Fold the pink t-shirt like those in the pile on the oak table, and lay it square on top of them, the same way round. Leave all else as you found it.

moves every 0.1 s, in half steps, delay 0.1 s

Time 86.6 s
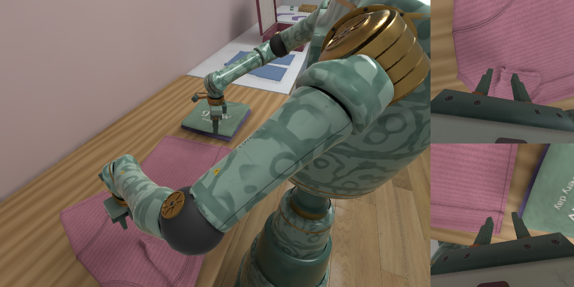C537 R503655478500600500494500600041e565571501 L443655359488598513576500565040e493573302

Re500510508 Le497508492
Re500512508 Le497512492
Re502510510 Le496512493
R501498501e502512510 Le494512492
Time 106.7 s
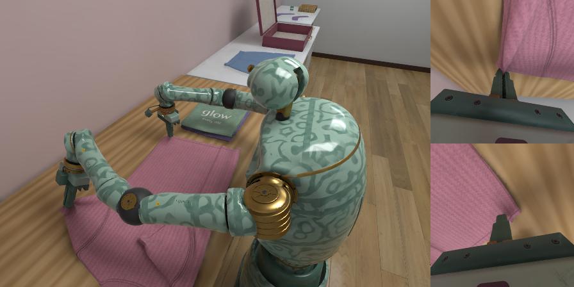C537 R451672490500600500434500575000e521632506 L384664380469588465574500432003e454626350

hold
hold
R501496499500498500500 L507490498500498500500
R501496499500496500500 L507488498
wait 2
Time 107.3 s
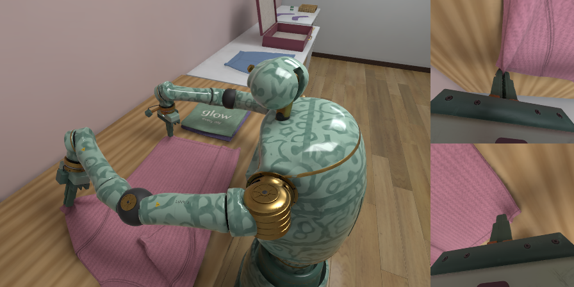C537 R451671490500600500433500574000e520632506 L385662380469588465574500433003e454626350

hold
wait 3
R499498504500490500513
R497498509500478500532
R497500509500470500500
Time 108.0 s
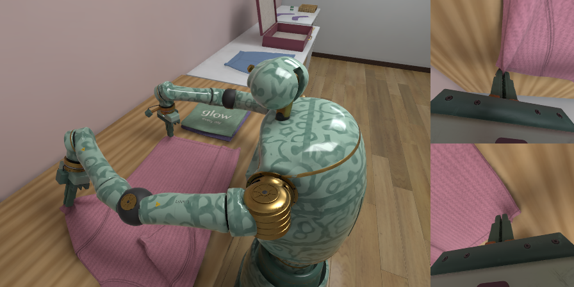C537 R451671490500600500430500572013e520632506 L385662380469588465574500433003e454626350

R496502510500466500511
R495506511499466501500
R496508510499466501503
R497514509500470500500
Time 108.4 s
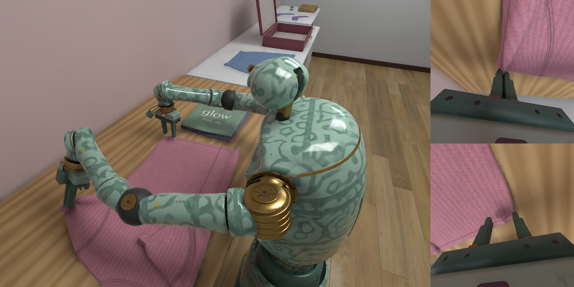C537 R450672492500600500415500553043e520633505 L385662380469589465574500433003e454626350

R500522506501474501500
R500522503501486501500
R501518501500496500500
R501510499
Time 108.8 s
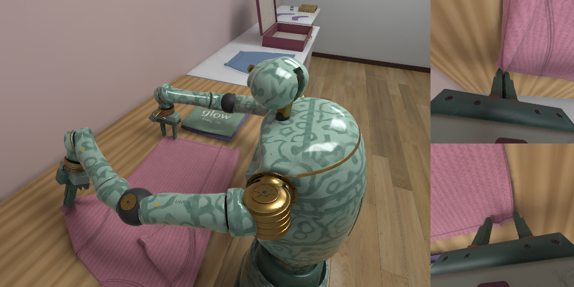C537 R449676494500600500407500537046e520636503 L385663380469589465574500433003e454626350

hold
hold
hold
R500500500
R500504500
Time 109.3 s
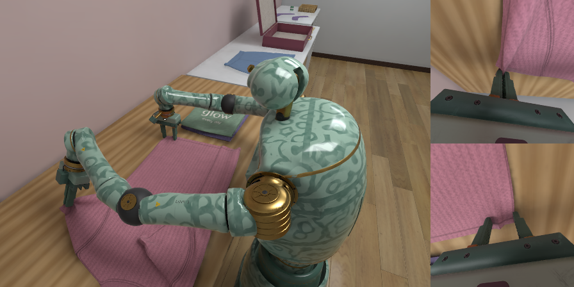C537 R449678494500600500407500536046e520637503 L385662380469588465574500433003e454626350

R501504499
R503504500
R503506500
R501506499
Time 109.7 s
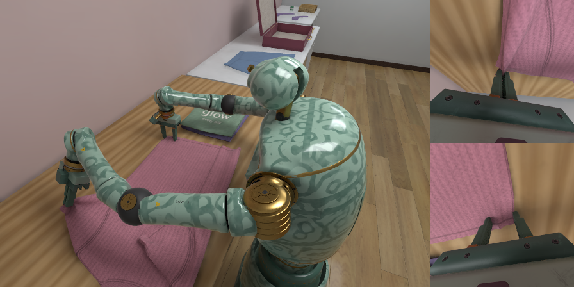C537 R449679494500600500407500537046e520638503 L385662380469589465574500433003e454626350

hold
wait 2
R503506500500500500493
R504506499
R507504498500500500490
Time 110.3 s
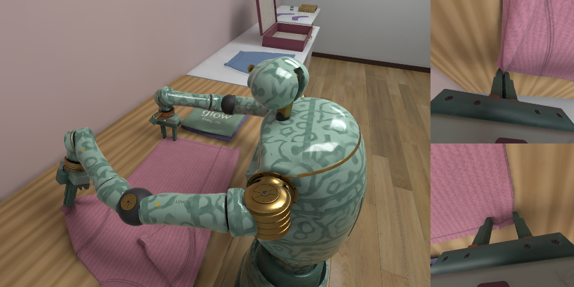C537 R450679494500600500407500537039e520638503 L385662380469589465574500433003e454626350

R508504497
R508506497500500500493
R508506497
R507506498500500500495
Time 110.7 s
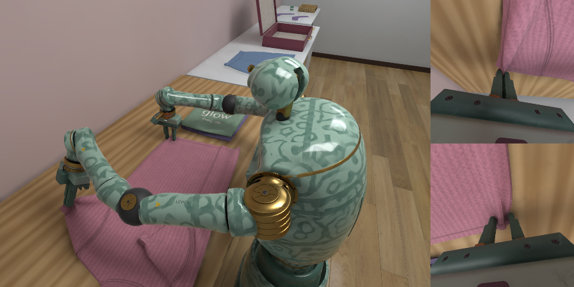C537 R451679493500600500407500537028e521638504 L385662380469589465574500433003e454626350

R508506497
R508506497500500500494
R508506497
R507504498500500500494
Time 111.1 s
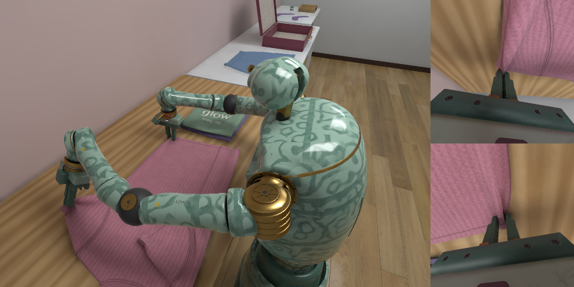C537 R452679493499600500407500537016e522638505 L385662380469589465574500433003e454626350

R508504497
R507506498501500499497
R508506497
hold
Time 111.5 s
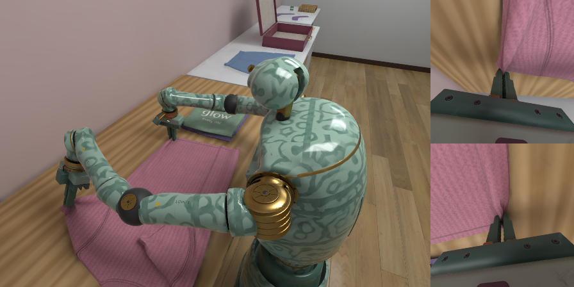C537 R453679492500600500407500537007e523639506 L385662380469589465574500433003e454626350

R504504499
R504504499
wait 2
R503506500499500499495
hold
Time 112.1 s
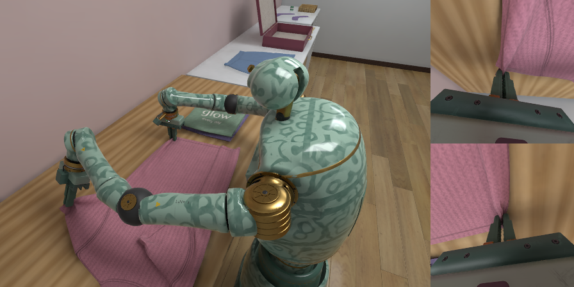C537 R454679492500600500407500537007e523639506 L385662380469589465574500433003e454626350

hold
R501504499
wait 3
R503498500500498500500 L504490499500498500500
R504492499 L511482497500496500500
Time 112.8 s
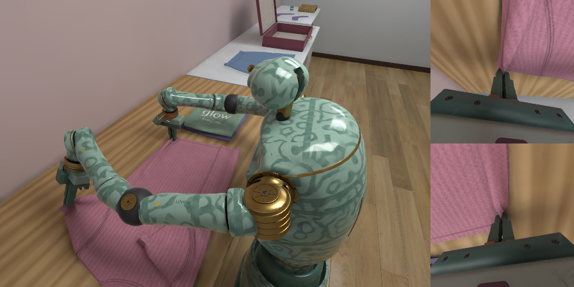C537 R454679492500600500407500537004e523638506 L385662380469589465574500433003e453625350

R504486499 L515476496500494500500
R504482496501498501500 L520474494499494501500
R506482497501496501500 L524470493499492501500
R507482498 L528466491500490500500e494480480
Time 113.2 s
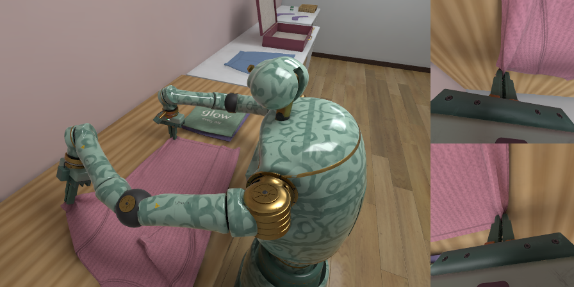C537 R454676492500600500406500535004e524637507 L388658380470588464577500436003e453625348

R508482497500498500500 L531462488500488500500e494464475
R510484496500496500500 L537460488501488499500e494452469
R513484496 L541462487500486497500e497446469
R513486498499498499500 L542468485500486497500e498440467
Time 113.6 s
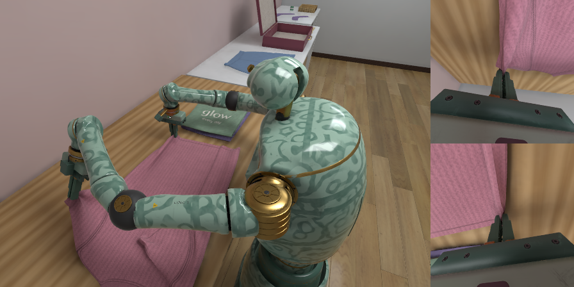C537 R456673491500600501406499533004e524635508 L394650378471588462581501442003e452618342

R511488497 L545470485500486497500e502436466
R513488496500498500500 L549472484500484497500e507436467
R515488496 L551478482500484497500e509438470
R515490496500498500500 L551482482501484499500e511442472
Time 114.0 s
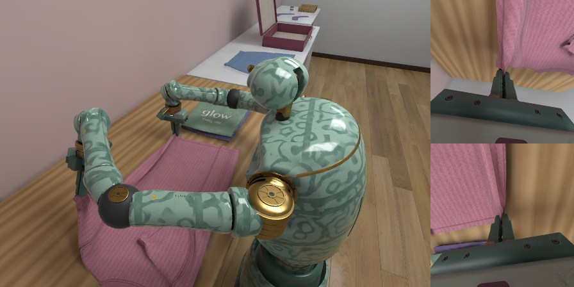C537 R458670491500600500405500532004e526634510 L404644375476588459587501450003e452606335

R517492494 L552490481500484500500e512446473
R517494494500498500500 L553498482499482499500e514452477
R518494495500498500500 L553502482500482497500e515454479
R520494494 L553504482500482497500e512466481
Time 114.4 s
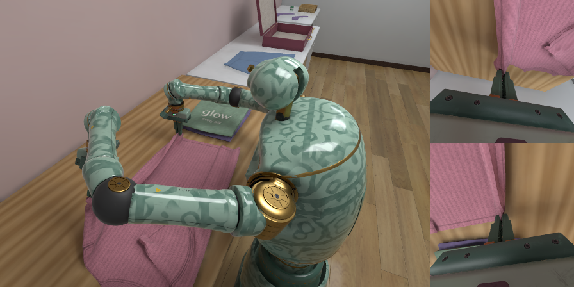C537 R462669490500600500405500531004e528633512 L415642371480588457592501460003e455594329

R518496493500498500500 L553504482500482497500
R517498494 L553506482500482500500
R515500496500498500500 L552510484500482500500
R514500497 L552514484501482499500
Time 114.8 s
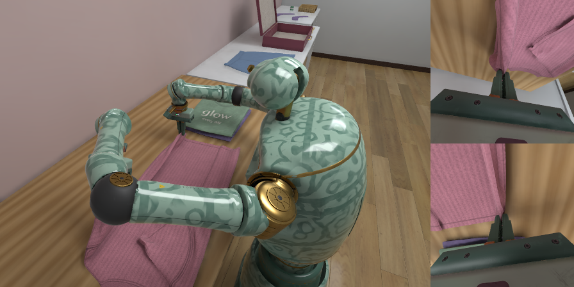C537 R465668488500600500404500530004e531632514 L426643367486588455596501472003e457588324

R513502496499498499500 L551518485500482497500
R513502496 L549522484499484499500
R511502497500498500500 L548522485500484500500
R511502497 L548522485501484499500
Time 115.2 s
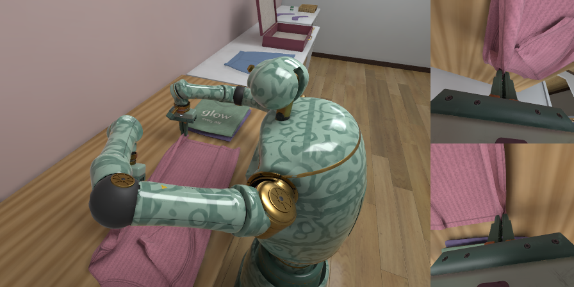C537 R468669488500600500404500528004e532632515 L437647364492588453599500484003e459586321

R511502497500498500500 L548524485501484499500
R511504497500498500500 L546526487500484500500
R510506496500498500500 L544526487499484499500
R508506497500498500500 L544528487499484499500
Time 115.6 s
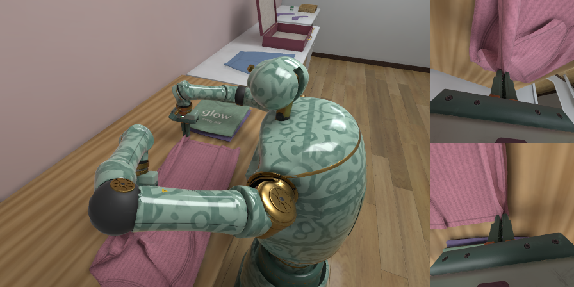C537 R470670487500600500404500527004e534633516 L447653361497588453600501496003e460586318

R510506498500496500500 L544530487500484500500
R511506497 L544528487500484500500e497518486
R510506496 L541526487501486499500
R508506497500498500500 L537526488501486499500
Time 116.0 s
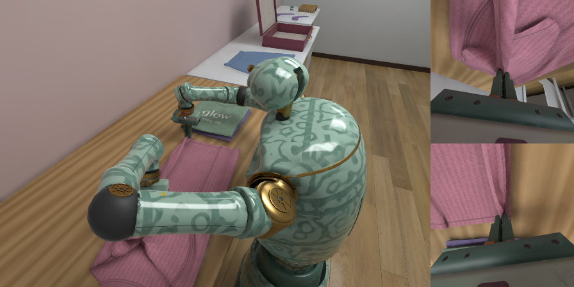C537 R472671486500600500403500525004e536634517 L456659358503588453600501507003e460588316

R508506497 L531522491500488500500e497518492
R507506498 L527518493500490500500
R506504500 L524516493500492500500
R504502499 L520512494500494500500
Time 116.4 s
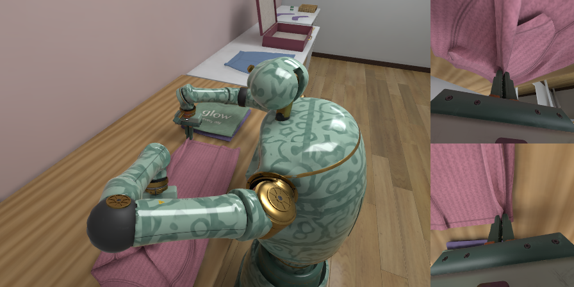C537 R474673486500600500403500524004e537635517 L463664356507588454599500516003e459592314

L511506497500496500500
hold
hold
hold
